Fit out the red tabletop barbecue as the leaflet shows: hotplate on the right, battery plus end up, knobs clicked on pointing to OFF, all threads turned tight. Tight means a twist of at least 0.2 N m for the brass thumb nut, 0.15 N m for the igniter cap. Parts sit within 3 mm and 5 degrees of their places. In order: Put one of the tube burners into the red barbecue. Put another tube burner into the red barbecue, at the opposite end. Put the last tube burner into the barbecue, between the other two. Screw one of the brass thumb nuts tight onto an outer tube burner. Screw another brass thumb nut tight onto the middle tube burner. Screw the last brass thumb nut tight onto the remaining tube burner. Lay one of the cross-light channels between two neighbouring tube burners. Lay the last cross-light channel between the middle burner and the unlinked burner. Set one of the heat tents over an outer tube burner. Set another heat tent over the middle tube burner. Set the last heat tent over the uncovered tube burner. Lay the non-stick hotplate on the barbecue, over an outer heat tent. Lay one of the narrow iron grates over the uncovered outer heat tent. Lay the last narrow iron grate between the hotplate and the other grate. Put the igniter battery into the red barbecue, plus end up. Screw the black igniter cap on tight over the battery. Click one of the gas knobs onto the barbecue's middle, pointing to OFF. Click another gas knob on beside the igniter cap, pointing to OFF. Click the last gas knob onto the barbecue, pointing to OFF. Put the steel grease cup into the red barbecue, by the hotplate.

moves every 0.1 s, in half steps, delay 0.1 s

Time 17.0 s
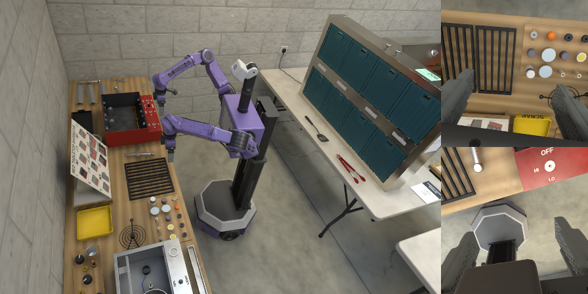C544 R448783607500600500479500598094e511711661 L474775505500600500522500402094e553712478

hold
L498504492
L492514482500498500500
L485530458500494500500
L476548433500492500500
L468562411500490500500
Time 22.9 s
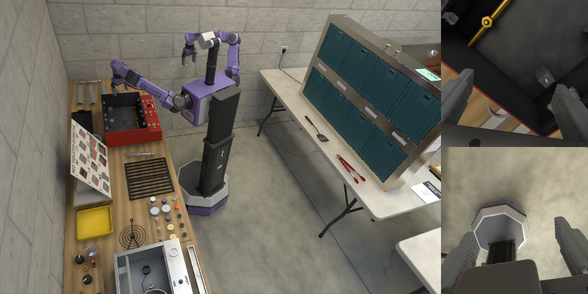C544 R481783767500600500574500567094e560711737 L363812687500600500438500422094e408734613

B567498469
B561498469
B555498471
B549499477
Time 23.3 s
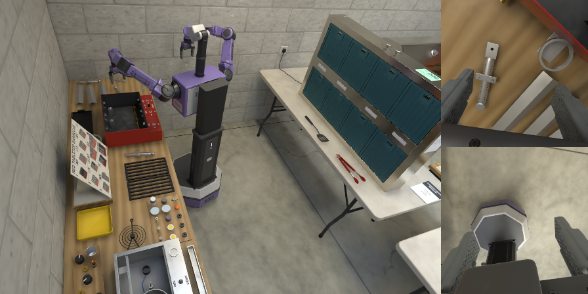C544 R476783791500600500580500560094e552711754 L351812721500600500431500428094e389734645

L502496496 B542499481
B534499484
R498498496 L500498494 B526499487
B517500493
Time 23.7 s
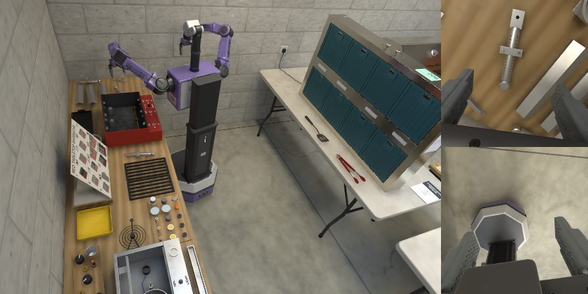C544 R474783805500600500583500556094e547711766 L346812743500600500427500431094e379734667

R502498496 B508500497
hold
hold
hold
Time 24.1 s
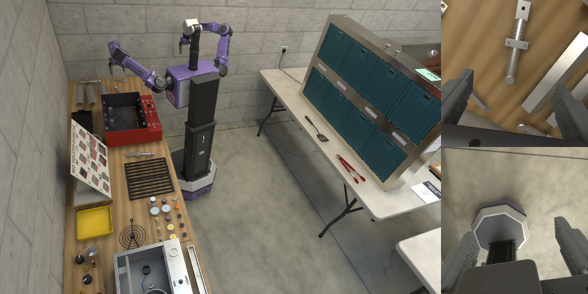C544 R473783808500600500583500555094e546711769 L345812746500600500427500432094e376734672

hold
hold
hold
hold
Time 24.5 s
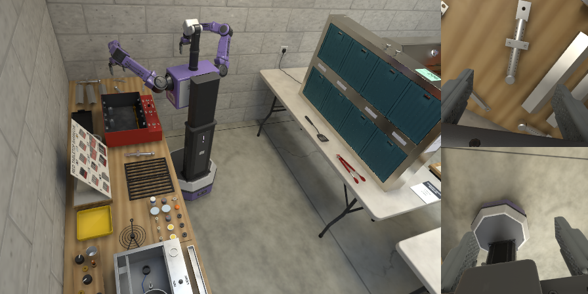C544 R474783808500600500584500555094e546711769 L345812747500600500427500432094e376734672

L498504500500500500460
L496516504500500500460
L492550510500500500460
L488584514500500500481
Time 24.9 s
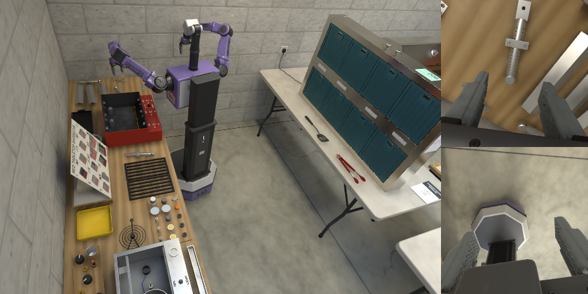C544 R474782808500600500584500555094e546711769 L345813747500600500427500432052e376734672

L484612516
L480620516
L484612514e491566536
L488594512
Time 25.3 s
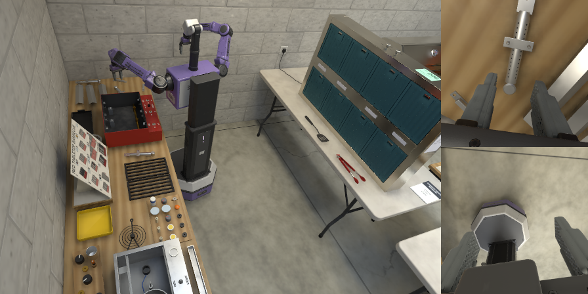C544 R474783808500600500584500555094e546711769 L342831749501600500427500432042e375742679

L492566506
L496542504
hold
hold
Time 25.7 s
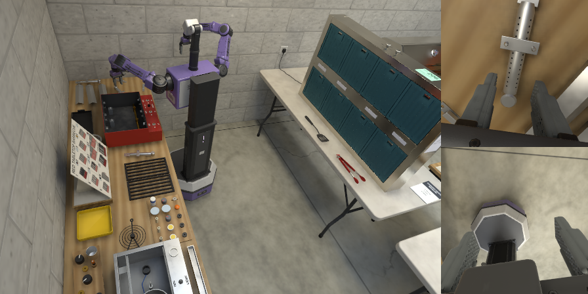C544 R474783808500600500584500555094e546711769 L340843750501600500427500432042e374750683

L500500500
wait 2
L502490496
L506488492
L510512488
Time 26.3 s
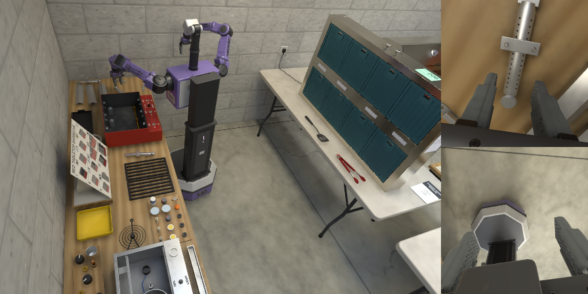C544 R474783808500600500584500555094e546711769 L341842750500600500427500432042e374750683

L512550488
L508576492
L504582496
L500568498
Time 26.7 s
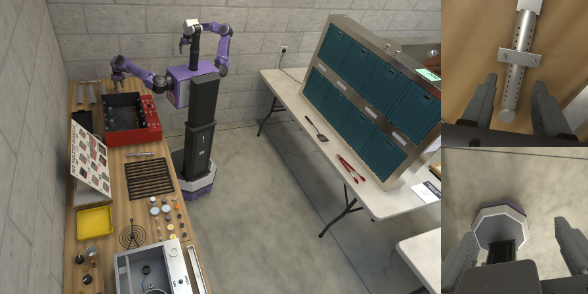C544 R474782808500600500584500555094e546711769 L342850749500600500427500432042e374752683

L500550498
L500532500
L500522500
hold
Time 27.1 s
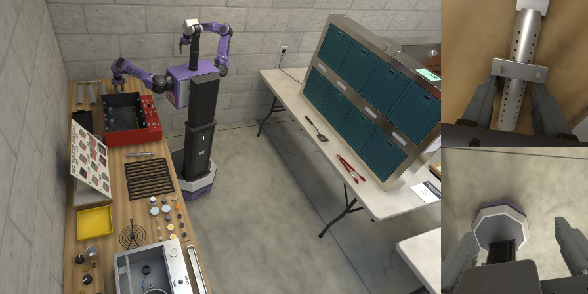C544 R474782808500600500584500555094e546711769 L342859748500600500427500432042e374758686

L500506500
hold
hold
hold
L500498500500500500468
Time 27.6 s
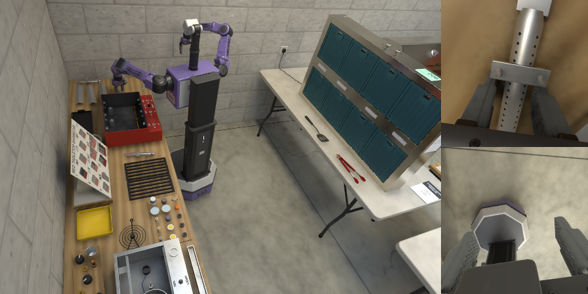C544 R474783808500600500584500555094e546711769 L342860748500600500427500432042e374759686

hold
hold
L500500500
L500498500
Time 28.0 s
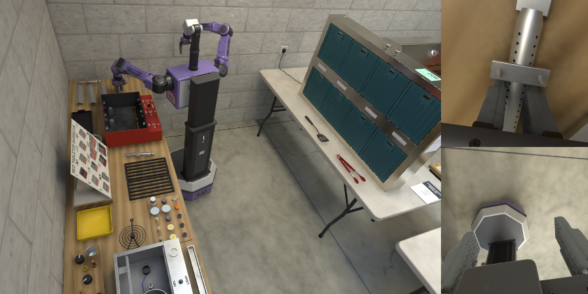C544 R474783808500600500584500555094e546711769 L342860748500600500427500432023e374759686

L500484500e496496494
L500466500e494484484
L500430500
L500400500
L500378496500502500500
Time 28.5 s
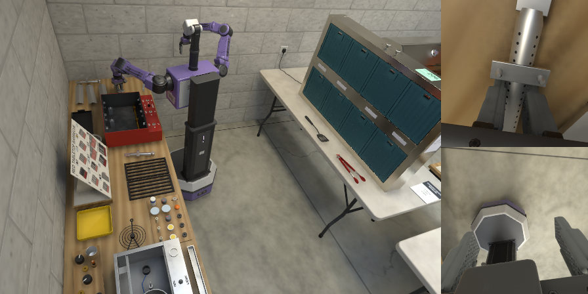C544 R473783808500600500584500555094e546711769 L342856748500600500427500432023e374756684

L502370492500506500500
L509372478500518500500
L513378462498532500500e498440430
L520396438498552500500
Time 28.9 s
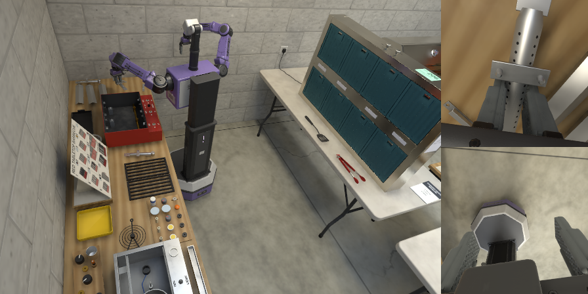C544 R474783808500600500584500555094e546711769 L343834747500600501424500435023e374743677

L524416421498566500500
L528440409498576498500
L530458407498580498500
L530470407498582498500e491522384
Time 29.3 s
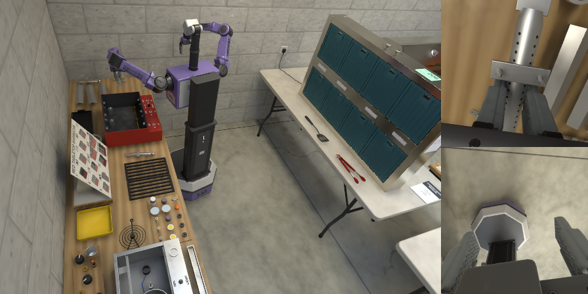C544 R474783808500600500584500555094e546711769 L346819735499600501406500465023e372737660

L530474407498582500500e495538382
L530474405498582500500e499552384
L530474405498582500500e505566388
L532474405498582498500e509592390
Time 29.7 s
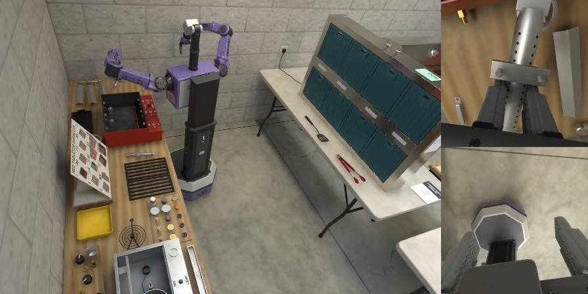C544 R474783808500600500584500555094e546711769 L351814719500600501401500513023e371742639

L532474407498582500500e512620402
L530476407498582500500e520634416
L528474407498582500500e530626427
L528474405496582500500
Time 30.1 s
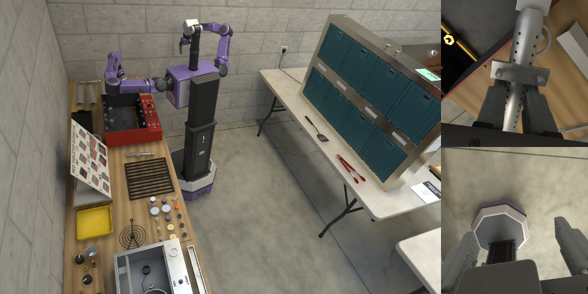C544 R474783808500600500584500555094e546711769 L357809703500600501418499558023e374761621

L528476407496580500500
L526488417496570500500e543568453
L522502433498558500500e541550461
L513514456498536500500e531528471
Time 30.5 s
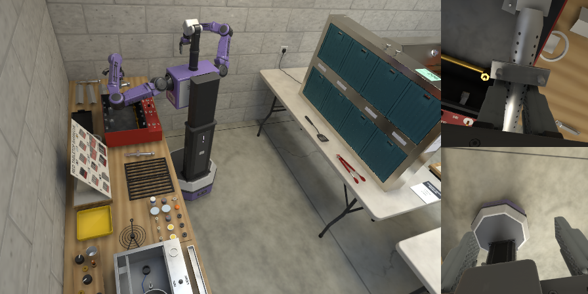C544 R474783808500600500584500555094e546711769 L361805688500600501454499589023e381779611

L506516480498520500500
L502512494
L502508500
L502502500
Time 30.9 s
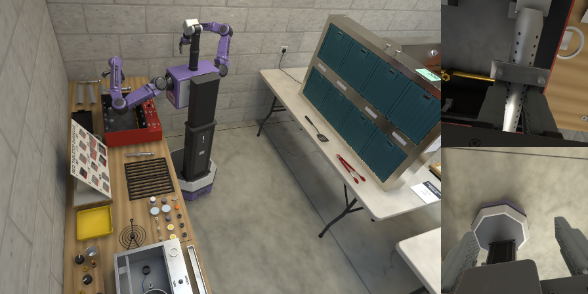C544 R474782808500600500584500555094e546711769 L363807682500600500469500595023e385783607

hold
hold
L508512498
L516530498500498500500
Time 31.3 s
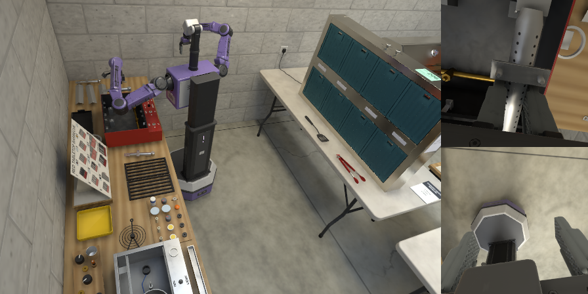C544 R474783808500600500584500555094e546711769 L363808682500600500469500595023e385783607

L528562495
L536588493
L530604495e546564483
L518608498e546562489
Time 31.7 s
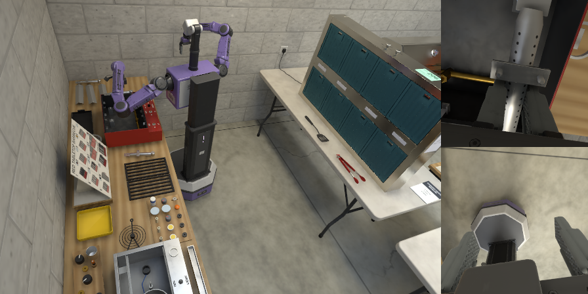C544 R474783808500600500584500555094e546711769 L367817681500600500468500595023e389789605

L506600500
L502590500
L500566500
L500548500
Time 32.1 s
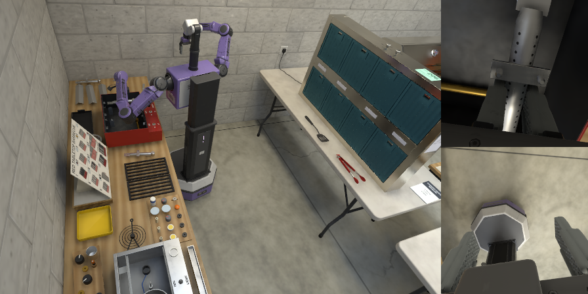C544 R474783808500600500584500555094e546711769 L369835681500600500468501595023e396799605

L500532500e520528504
L500526500
L500522500
L500518500
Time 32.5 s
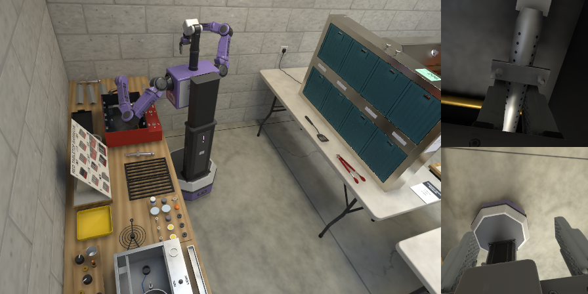C544 R474783808500600500584500555094e546711769 L369842681500600500468500595023e400805605

L500512500
hold
hold
hold
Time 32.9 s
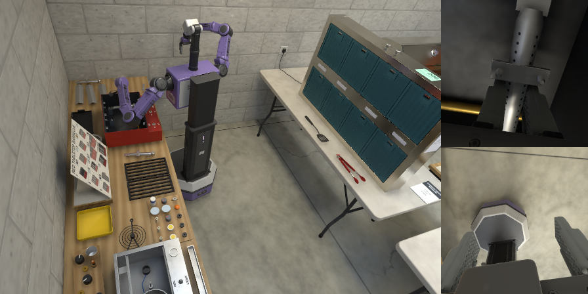C544 R474783808500600500584500555094e546711769 L369845681500600500468500595023e401806606

L500500500500500500519
hold
hold
hold
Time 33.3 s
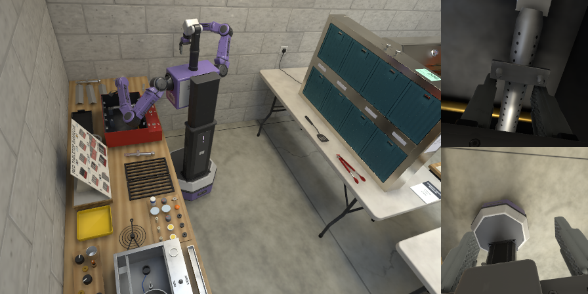C544 R474783808500600500584500555094e546711769 L369845681500600500468500595042e401806606

L500492500
L500478500
L502452500500502500500e478472495
L504422504500506500500e462452495
L508398512500518500500e446436501
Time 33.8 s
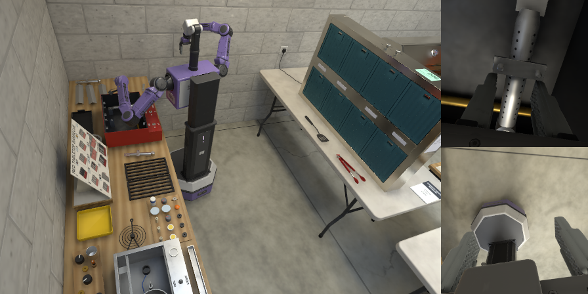C544 R474783808500600500584500555094e546711769 L369840681500600500469500595042e400804605

L511386524500534500500e434422510
L519394534500554500500e433428522
L523416545500568500500e435424528
L527440549500576500500e443428531
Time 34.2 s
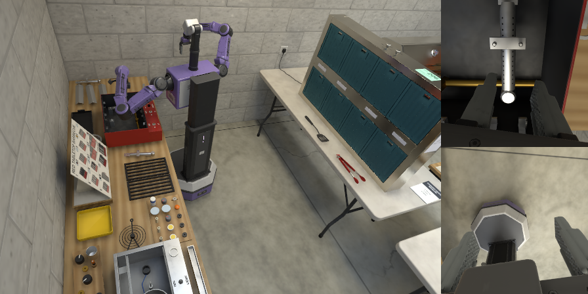C544 R474783808500600500584500555094e546711769 L371822686499600500490500600042e390793606

L527458553500578498500e447426535
L529466553500578498500e453424535
L529470553500578498500e457418539
L529470553502580500500
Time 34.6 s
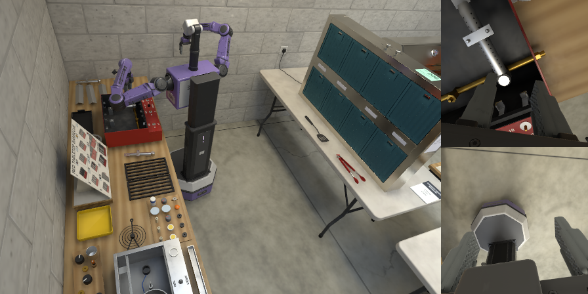C544 R474783808500600500584500555094e546711769 L376814694500600500536500593042e380780612

L527470553502580500500
L527470553502580500500
L527470553500580500500
L527472555502580498500
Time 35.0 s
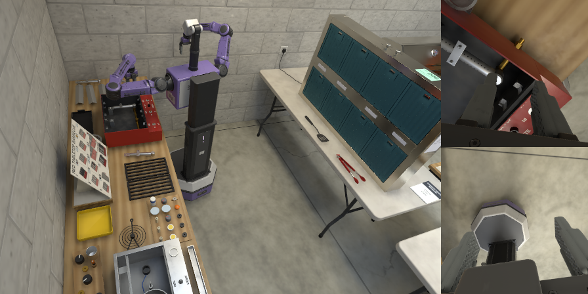C544 R474783808500600500584500555094e546711769 L381809703500600500575501567042e374764619

L529474555502580498500
L525490549502570498500
L519516536502556500500
L511534524502536500500
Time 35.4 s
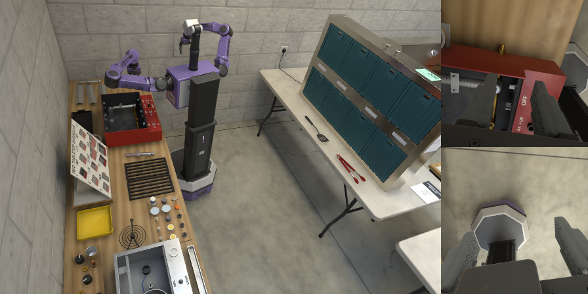C544 R474783808500600500584500555094e546711769 L385805712500600500596500527042e372750629

L506536512
L502524504
L500512500
hold
